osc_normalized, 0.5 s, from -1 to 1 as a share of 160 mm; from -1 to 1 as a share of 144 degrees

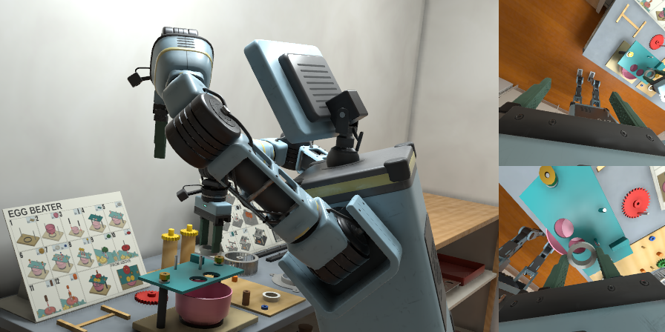R 422 -212 1035, 0 0 -100, 75 -66 0, 51. L 406 161 1332, 0 0 -100, 0 -100 0, 110. Base. Camera -104 1510 1544, 24 -96 -16, -96 -26 9

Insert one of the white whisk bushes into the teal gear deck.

[0.031, 0.314, -0.258, -0.002, -0.002, 0.073, 0.24, 0.000, 0.000, 0.000, 0.000, 0.000, 0.000, -1.00, 0.000, 0.000, 0.000]
